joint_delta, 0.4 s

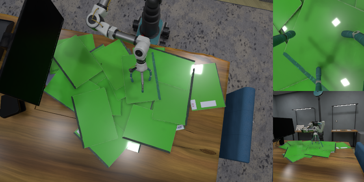R joints 75 20 -83 104 45 -82 -117, 673 77 51, 44 15 -88, -83 -30 -47, 125, tips 0 -69 200, 59 35 200, -59 35 200. Torso joints 263. Base. Camera 1072 135 1418, -24 -6 -97, -25 97 1

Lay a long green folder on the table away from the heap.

R494501496498493506500501t500500500i501500500m499500500
